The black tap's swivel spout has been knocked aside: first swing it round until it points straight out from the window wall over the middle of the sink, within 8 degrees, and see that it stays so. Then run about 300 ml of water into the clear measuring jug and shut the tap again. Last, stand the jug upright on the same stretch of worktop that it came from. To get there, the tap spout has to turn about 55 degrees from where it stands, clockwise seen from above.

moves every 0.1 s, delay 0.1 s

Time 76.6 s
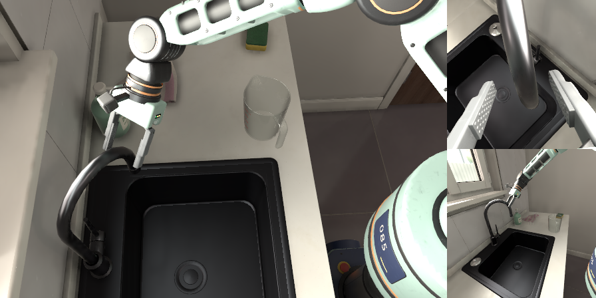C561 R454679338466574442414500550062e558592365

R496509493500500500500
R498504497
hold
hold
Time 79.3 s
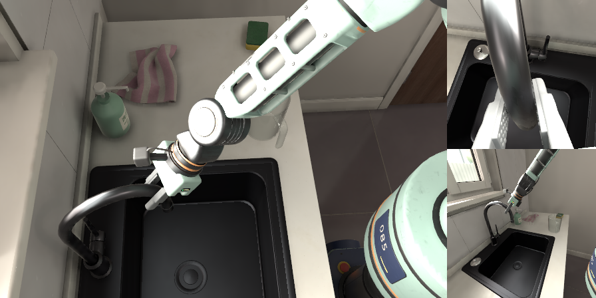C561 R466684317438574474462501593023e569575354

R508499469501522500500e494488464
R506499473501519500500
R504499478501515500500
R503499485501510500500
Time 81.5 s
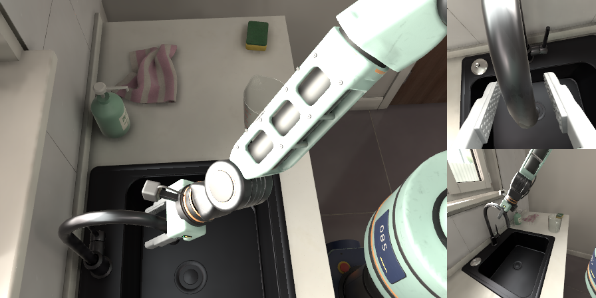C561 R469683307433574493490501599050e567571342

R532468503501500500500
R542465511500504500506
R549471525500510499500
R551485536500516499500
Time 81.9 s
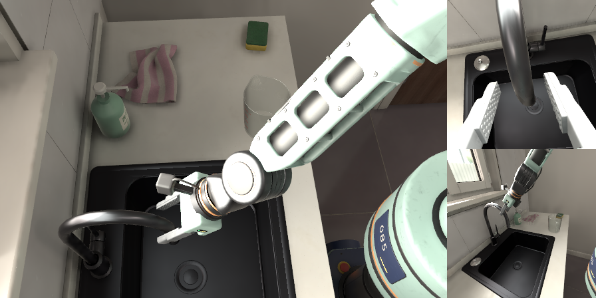C561 R477676308433574493490500599050e577563338

R548501546500521498500
R544513551500524498500
R541519554500525498500
R541522555500525498500
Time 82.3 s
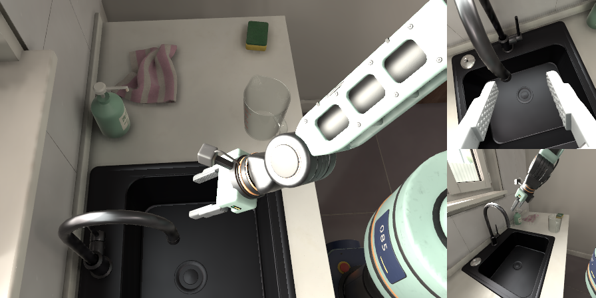C561 R491673320434575506509500600056e590557336

R541523555500525498500
R541523554499525498500
R541523553499526498500
R542523553499526498503
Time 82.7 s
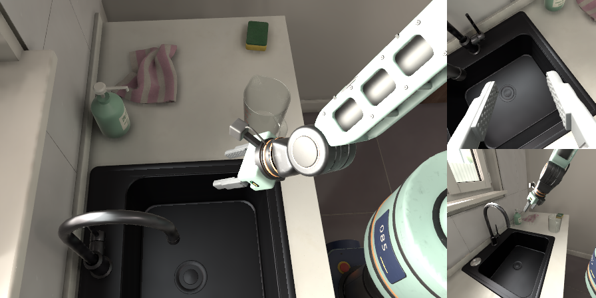C561 R503680337439576522535500594056e592557339

R542522553499526498500
R542522553500526499500
R542522553500525499500
R543523552499525499500e497511526
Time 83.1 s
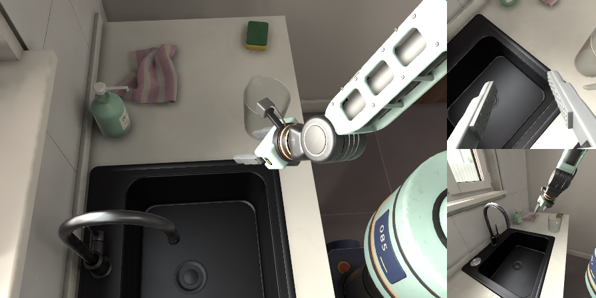C561 R517688356450578539562500578059e591559346

R543525552499525498500e497513529
R542527552499525498500e495517533
R541532551499525498500
R536535546499522499500
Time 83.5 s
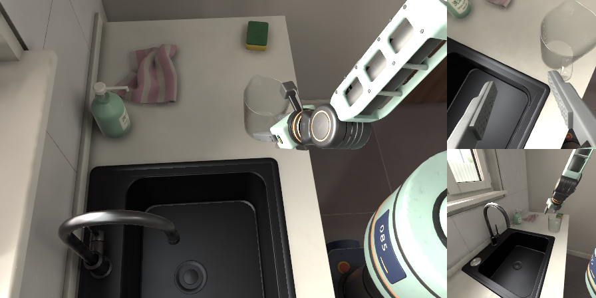C561 R528695371462579548579500562059e590562353

R529538539499518499500
R519536528500512500500
R510531517500507500500
R504523509
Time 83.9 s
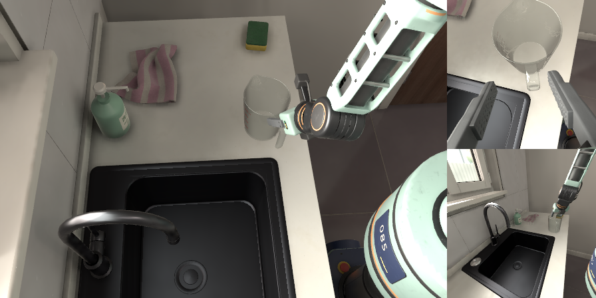C561 R538706384473580554590500544059e586570365

hold
R500506502
hold
hold
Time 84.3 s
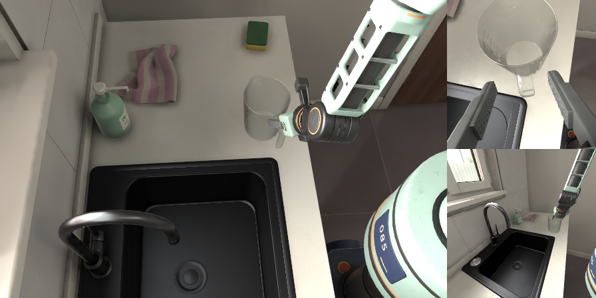C561 R538712386475580555591500542059e583576370

hold
R500509501500500500497
R500520502
R499536504500500500490
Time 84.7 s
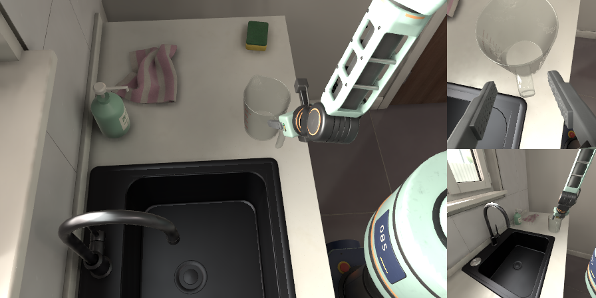C561 R538713387475580555591500542059e583576371

R498547507500500500485
R496549510
R494545513500500500493
R495535514e491537524
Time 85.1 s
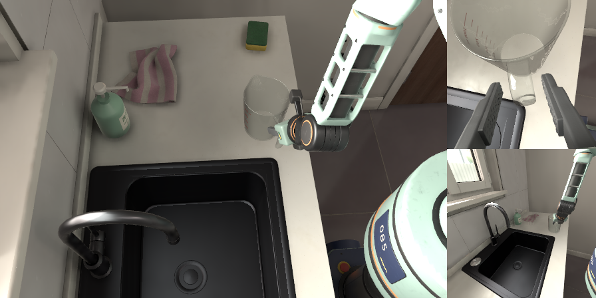C561 R537727389475580555591500542043e576588379

R495526512e499530522
Re504520517
hold
R500502501
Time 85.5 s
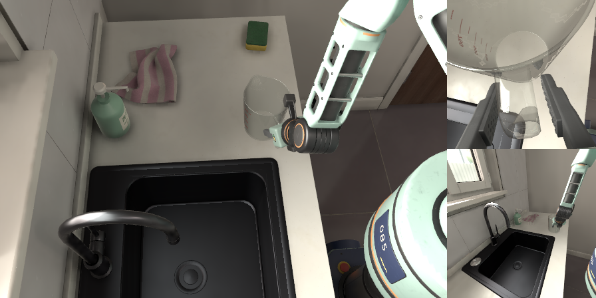C561 R536735393475580555591500541043e574599386

R500500500500499500460
R500500500500499500460
R500500500500500500460
R500500500500500500462
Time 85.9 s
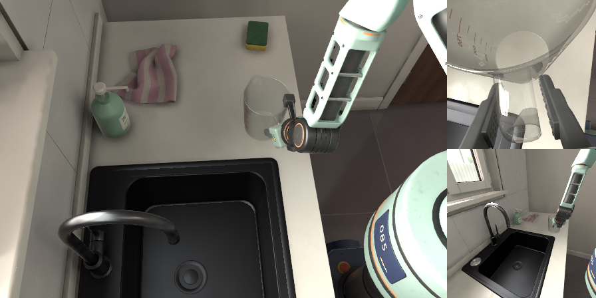C561 R536735393475580555591500542029e575600387

hold
hold
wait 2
R500490500
R499479498500499500500
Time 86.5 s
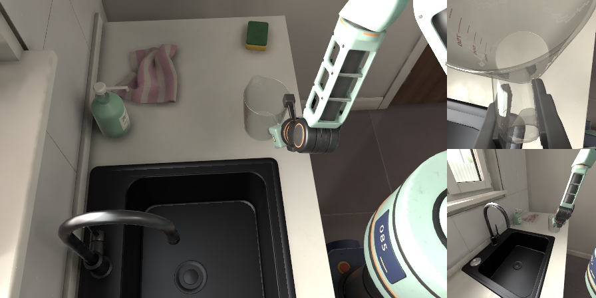C561 R536735393475580555591500542022e575600387

R494465490500496500500
R488457480500491500500
R479463468500485500500
R473474457500479500500
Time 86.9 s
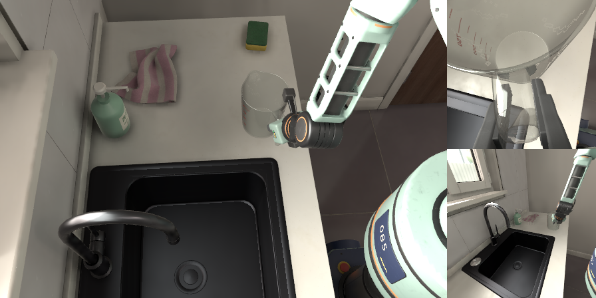C561 R534725389472580553588500547022e577592383

R469488451500476501500
R468495448501475501500
R467499447501475501500
R468501446500475500500
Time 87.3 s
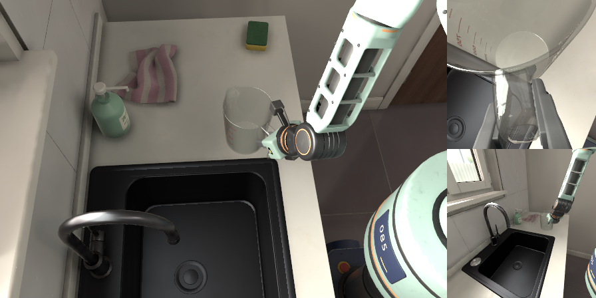C561 R523721372458580543572500569022e574587375

R468501446500475500500
R468502446500475500500
R469502446500475501500
R469503445500475501500
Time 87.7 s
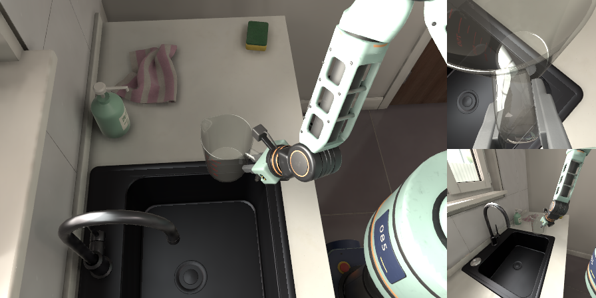C561 R515722358450580532554500584022e569588372

R469506444500475501500
R469511443500475500500
R470521443500476500500
R471531443500477500500
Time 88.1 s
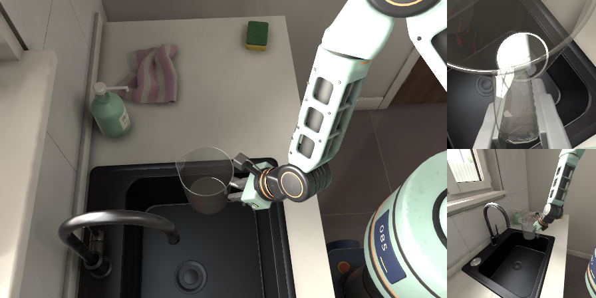C561 R506724340443580518529500596022e562591368

R475543447500480501500
R479552451500483501500
R482558456500486501500
R485561460500487500500
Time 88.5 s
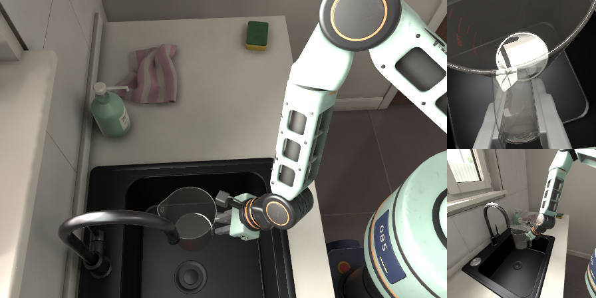C561 R498737324440580505508500600022e550605365

R486563464500489500500
R489563469500490500500
R492561475500493501500
R494557482499495501500e484558491
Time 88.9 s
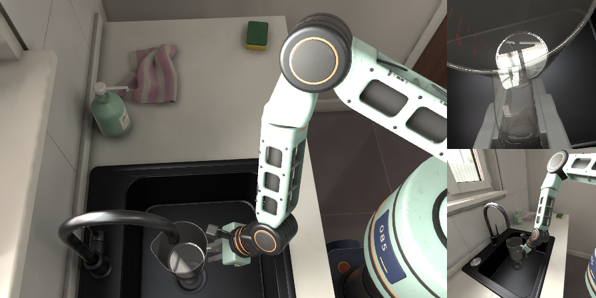C561 R493757312440580498496500600022e540625362

R497550489500497501500e489550493
R498542494
R500532497500499500500
R500524499
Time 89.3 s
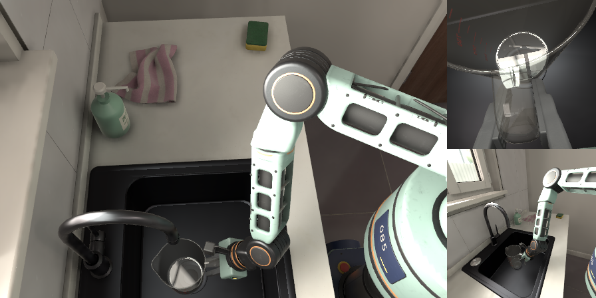C561 R492773308440580496493500600022e535642359

R501514499
hold
R501502500
hold
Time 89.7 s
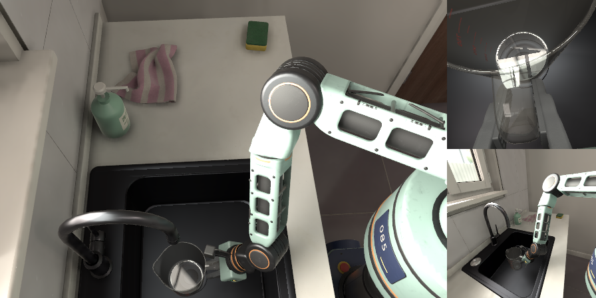C561 R492777308440580495492500600022e535648359

hold
R500500500500500500520
hold
hold
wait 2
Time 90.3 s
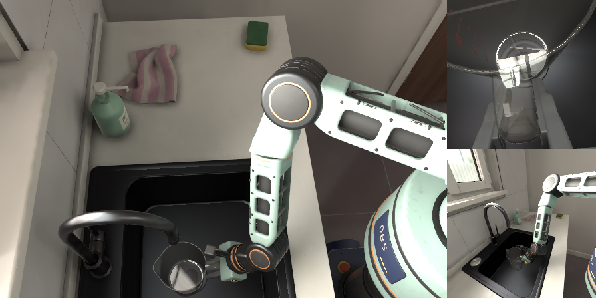C561 R492778308440580495492500600040e535648359

R500500500
R502495500
R506486501
R511472501500500500503
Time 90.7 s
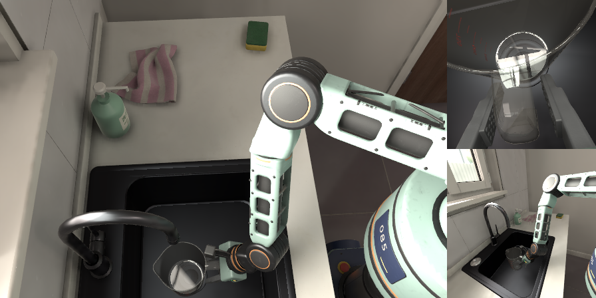C561 R492777308440580495492500600042e535648359

R517457502
R517447507500498500504
R512441516500495500500e520439518
R502442527500491501500e527436522
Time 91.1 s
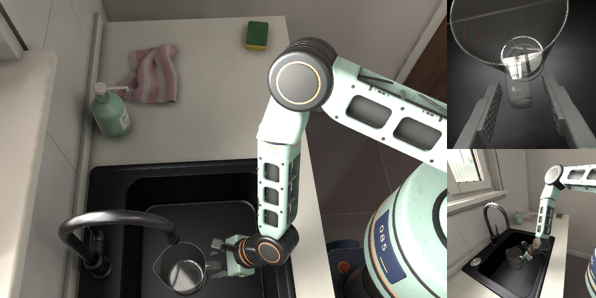C561 R497764309440580495491500600046e537639362

R491446538500487502500
R482451544500485502500
R474453546499484502500
R467453542499485502497
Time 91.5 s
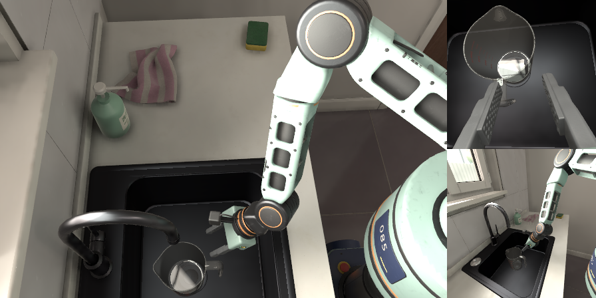C561 R493746322440578485476500597046e549616372

R461452535499487502500
R454452525499490502496
R449452515499493503500
R444453505499495503500
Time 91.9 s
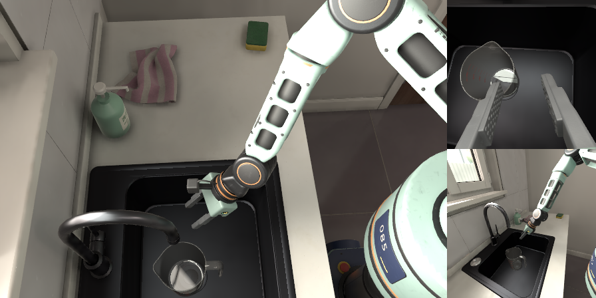C561 R481733331440577478465500594042e557609376

R441455499499498503500
R438460493498500502500
R435466489498502502500
R433475485497504501497
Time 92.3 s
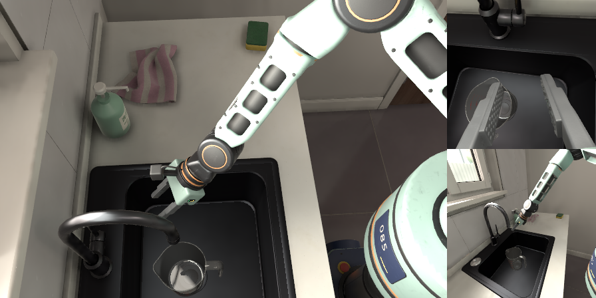C561 R463720330439575475463501593042e556603372

R432484481496507500500
R432494478496508499500
R434504477496508499500
R441514479497507500500
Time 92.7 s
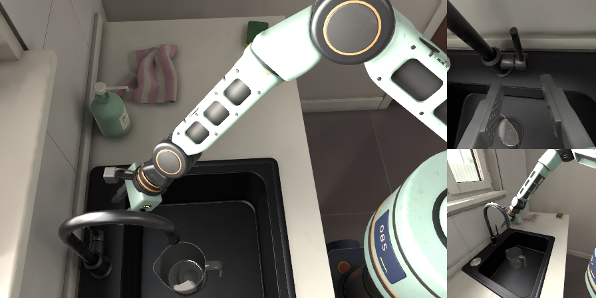C561 R442716324438575476469505595039e547604359

R451522483
R463525487
R474523491
R484517495
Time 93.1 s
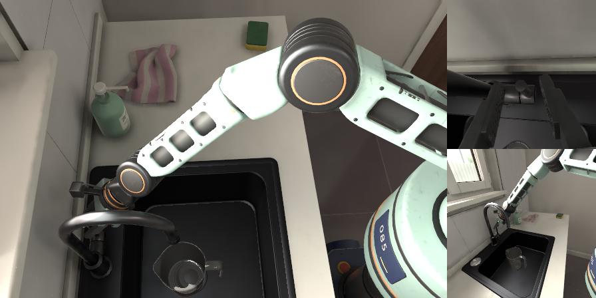C561 R427722318437574477473507596039e536614346

R492510497
hold
hold
hold
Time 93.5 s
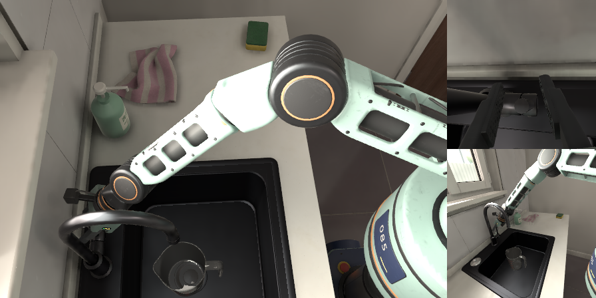C561 R424725317437574478474507596039e534620344

hold
R500499500500500500469
hold
hold
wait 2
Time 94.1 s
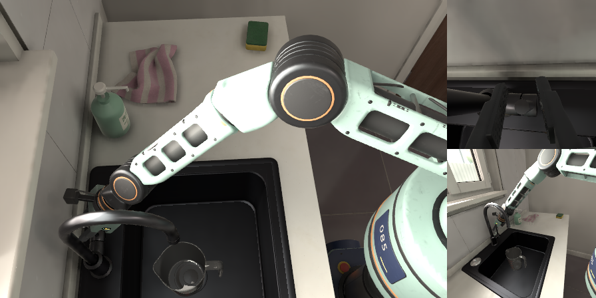C561 R424725317437574478474507596020e533620343

R501499498
R504499498500499501500
R509499498501497503495
R515500499504494507500
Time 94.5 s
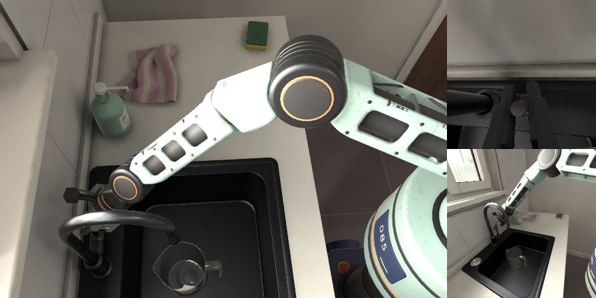C561 R424725318437574478474506596011e533620343

R523501499506490509500
R525503499509489510500
R524504499510488509500e512501526
R520505499510490508500e507502516
